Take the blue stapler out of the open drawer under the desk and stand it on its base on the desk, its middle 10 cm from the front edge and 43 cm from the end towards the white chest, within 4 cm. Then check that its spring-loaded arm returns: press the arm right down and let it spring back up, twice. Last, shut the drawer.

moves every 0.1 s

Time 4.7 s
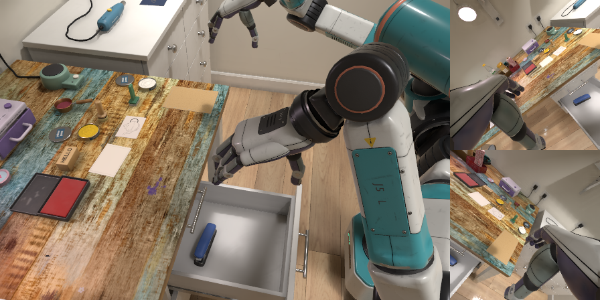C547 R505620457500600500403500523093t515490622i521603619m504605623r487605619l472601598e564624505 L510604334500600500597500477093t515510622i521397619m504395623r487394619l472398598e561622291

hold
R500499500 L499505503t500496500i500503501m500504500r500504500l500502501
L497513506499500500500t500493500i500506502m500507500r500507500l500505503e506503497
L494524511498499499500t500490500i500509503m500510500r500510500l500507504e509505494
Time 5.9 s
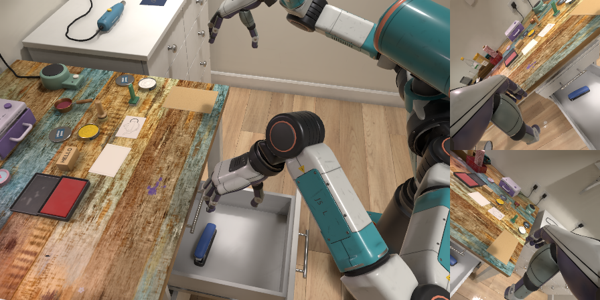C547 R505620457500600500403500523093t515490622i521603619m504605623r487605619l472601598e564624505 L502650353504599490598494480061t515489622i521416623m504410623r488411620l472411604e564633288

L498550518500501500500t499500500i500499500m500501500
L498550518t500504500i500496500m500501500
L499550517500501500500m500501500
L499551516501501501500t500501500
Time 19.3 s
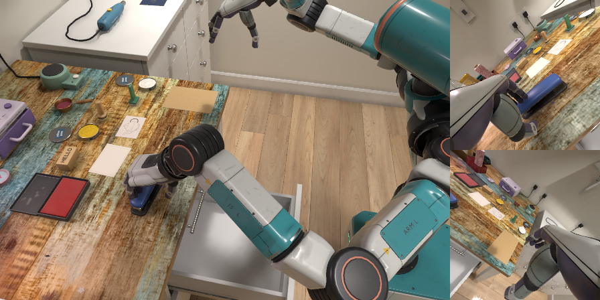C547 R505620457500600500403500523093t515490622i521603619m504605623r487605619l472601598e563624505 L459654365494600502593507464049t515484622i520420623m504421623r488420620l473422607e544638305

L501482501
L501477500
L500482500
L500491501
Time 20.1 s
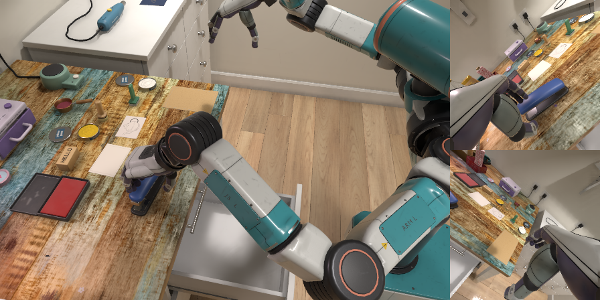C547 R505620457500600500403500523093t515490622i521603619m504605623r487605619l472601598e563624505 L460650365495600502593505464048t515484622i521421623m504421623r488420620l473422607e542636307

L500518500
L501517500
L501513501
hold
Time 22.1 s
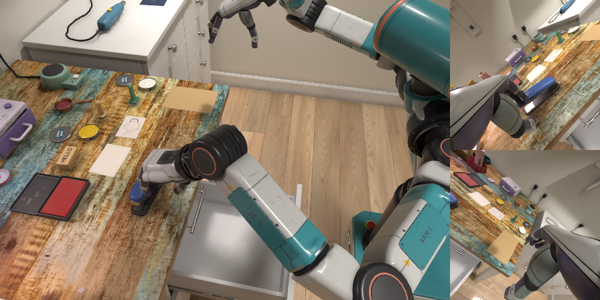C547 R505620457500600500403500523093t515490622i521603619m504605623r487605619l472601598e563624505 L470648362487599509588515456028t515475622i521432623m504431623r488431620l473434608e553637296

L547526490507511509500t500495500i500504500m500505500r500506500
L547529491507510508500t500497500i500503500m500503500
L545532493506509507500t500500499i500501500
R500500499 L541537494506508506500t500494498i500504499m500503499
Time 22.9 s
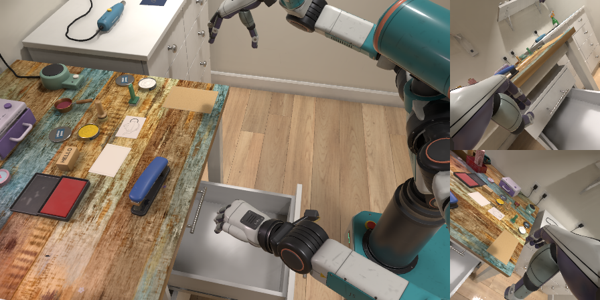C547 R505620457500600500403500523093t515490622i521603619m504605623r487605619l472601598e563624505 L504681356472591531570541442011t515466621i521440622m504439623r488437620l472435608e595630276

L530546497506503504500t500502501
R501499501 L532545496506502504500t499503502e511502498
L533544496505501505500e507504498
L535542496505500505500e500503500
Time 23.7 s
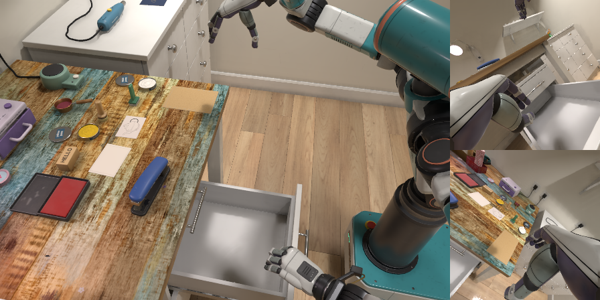C547 R505620457500600500403500523093t515490622i521603619m504605623r487605619l472601598e563624505 L535718351459579545562560449014t515467622i521438622m504438623r488437620l472435608e597633275

L542536492503498505500
L542535492502498505500
L541535492502498505500
L538537493502497506500
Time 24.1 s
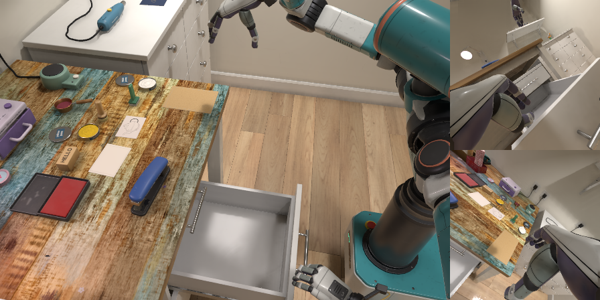C547 R505620457500600500403500523093t515490622i521603619m504605623r487605619l472601598e563624505 L551732348453574547558567453014t515467622i521438622m504438623r488437620l472435608e589644277

L534541494502497506500
L517543498501497506500
L497541503500497505500
L483532506500498503500
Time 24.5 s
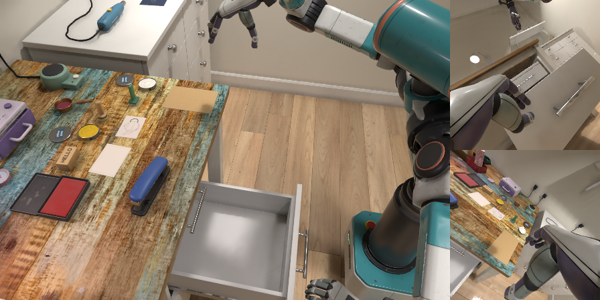C547 R505620457500600500403500523093t515490622i521603619m504605623r487605619l472601598e563624505 L560753346443568547553574458014t515467622i521438622m504438623r488437620l472435608e581666285

L476519507500499502500
L469509507
R500500500 L462504508
R499500500 L452501510
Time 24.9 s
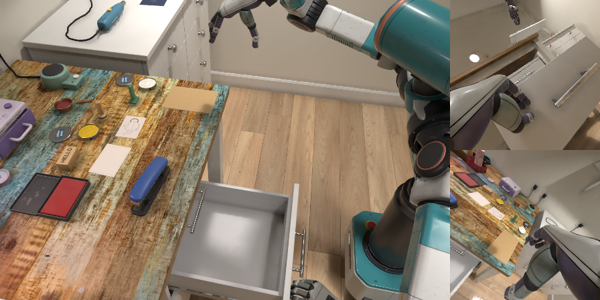C547 R506620457500600500403500523093t515490622i521603619m504605623r487605619l472601598e564624505 L548758349441566546552575459014t515467622i521438622m504438623r488441619l474437607e578671289

L446500511r499496501
L444499512r499495501l498497500e482499508
L444499512l497498500e480500510
L444498512r499495501e481502512
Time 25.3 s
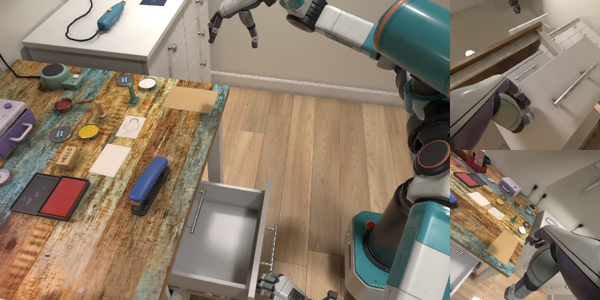C547 R505620457500600500403500523093t515490622i521603619m504605623r487605619l472601598e563624505 L524759355441567546552575459014t515467622i521438622m504438623r488440619l474436607e571672292

R501499500 L445498512r500495501l498499500e481503514
L445498512r500494501l498500500e480504516
L445499512
L445499512r499493502l498499501
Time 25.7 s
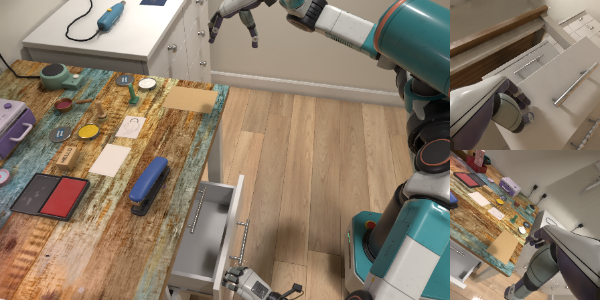C547 R505620457500600500403500523093t515490622i521603619m504605623r487605619l472601598e563624505 L500759361441567546552575459014t515467622i521438622m504438623r488439618l473437607e562674300

L446498512
L450498511l498498501e478506525
L455499510r499493502l498496500
L465499508l499498500
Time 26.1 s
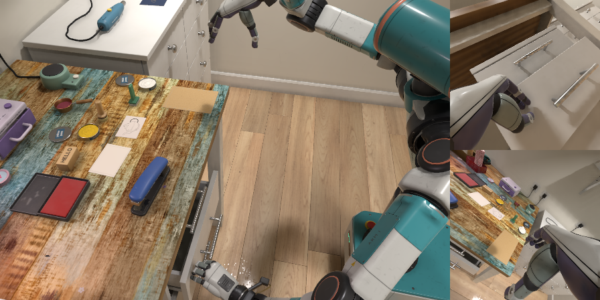C547 R505620457500600500403500523093t515490622i521603619m504605623r487605619l472601598e563624505 L478759366442567546552575459014t515467622i521438622m504438623r487438619l472436608e553678311

L476499505l500499500
L484499503l501500500
L487499503r500498501
L489500503r501503500
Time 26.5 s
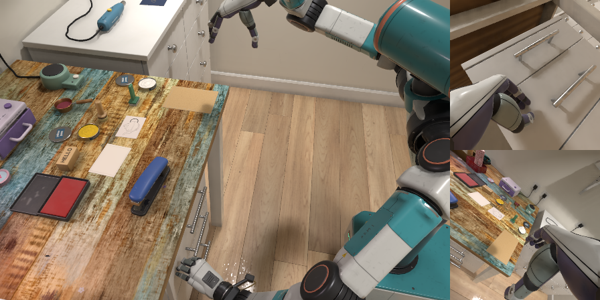C547 R505620457500600500403500523093t515490622i521603619m504605623r487605619l472601598e563624505 L469758368442567546552575459014t515467622i521438622m504438623r487433620l472435608e550679317

L489500502r501504499l500499500
L491500502l500499500
Lr499497501l498498500
Lr498494502
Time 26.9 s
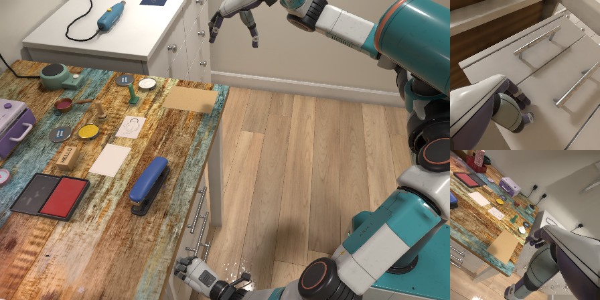C547 R506620457500600500403500523093t515490622i521603619m504605623r487605619l472601598e564624505 L467758368441566545552575459014t515467622i521438622m504438623r489442618l476440608e550680318

Lr498493502
Lt500501500i500499501m500499501r498490503
L501500500t500505500i500495501m500494501r498485503l495489500
L508500498t500508499i500492500m500490500r499484503l495485500
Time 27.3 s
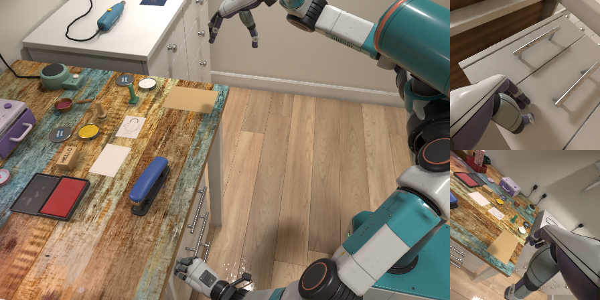C547 R505620457500600500403500523093t515490622i521603619m504605623r487605619l472601598e563624505 L468759368441567545553574459020t515470622i521435623m504435623r487438619l473435607e550680318

L518497496t500510500i500490500m500489500r499479502l496484499e504492486
L528494494t500511500i500489500m500490500r499477500l498484498
L536494492r500491499l502495500
L540491491t500505500r501501499l503501500
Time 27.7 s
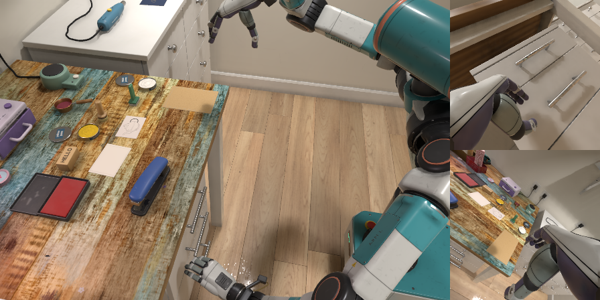C547 R505620457500600500403500523093t515490622i521603619m504605623r487605619l472601598e563624505 L481756365441567546553574459043t515481622i521423623m504423623r487417619l472419607e554676309

L536489492r501506500
L530490494l500499500e512487482
L522493496l500500501
L514495497
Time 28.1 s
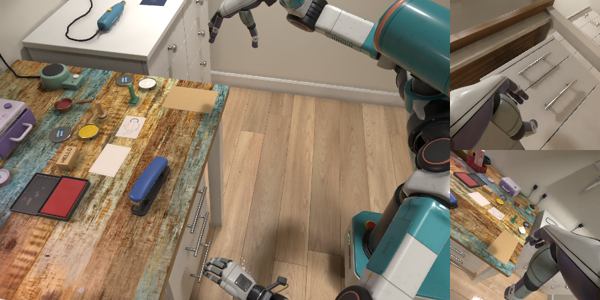C547 R505620457500600500403500523093t515490622i521603619m504605623r487605619l472601598e563624505 L493752362441567546553574459044t515482622i521423623m504423623r487422620l473421607e560671300

L508498498l499500500
Ll499499500
L501499500
hold
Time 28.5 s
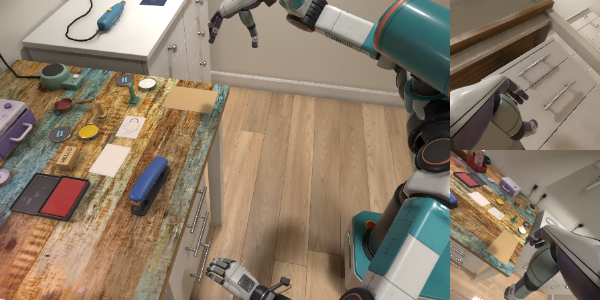C547 R505620457500600500403500523093t515490622i521603619m504605623r487605619l472601598e563624505 L494752362441567546552575459044t515482622i521423623m504423623r487422620l472421607e561670298

hold
hold
hold
hold
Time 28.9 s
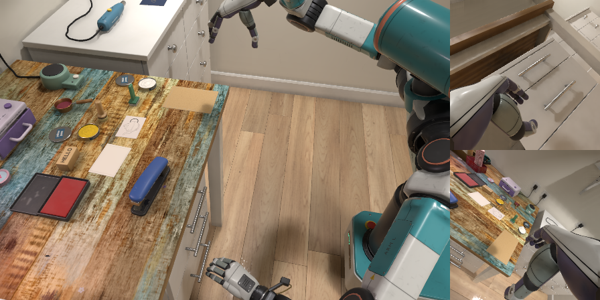C547 R505620457500600500403500523093t515490622i521603619m504605623r487605619l472601598e563624505 L494752362441567546552575459044t515482622i521423623m504423623r487422620l472421607e561670298

hold
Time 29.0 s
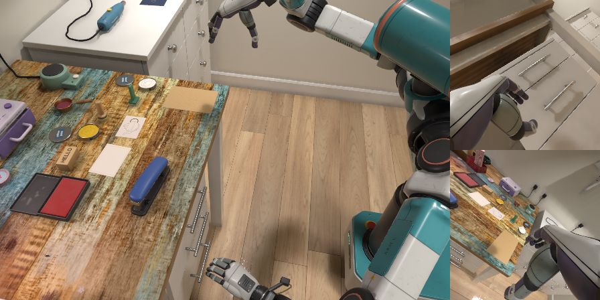C547 R505620457500600500403500523093t515490622i521603619m504605623r487605619l472601598e563624505 L494752362441567546552575459044t515482622i521423623m504423623r487422620l472421607e561670298

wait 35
R501499500
hold
hold
R500499499
hold
hold
hold
hold
hold
hold
hold
hold
hold
hold
hold
hold
hold
hold
hold
hold
hold
hold
hold
hold
hold
hold
hold
hold
hold
R501500501
hold
R501499501
hold
hold
hold
hold
hold
hold
hold
hold
hold
hold
hold
hold
hold
hold
hold
hold
hold
hold
hold
hold
hold
hold
hold
hold
hold
R501499499
hold
hold
hold
hold
hold
hold
hold
hold
hold
hold
hold
hold
hold
hold
hold
hold
hold
hold
hold
hold
hold
hold
hold
hold
hold
R501499500 L500499500
hold
hold
hold
hold
L500500501
done
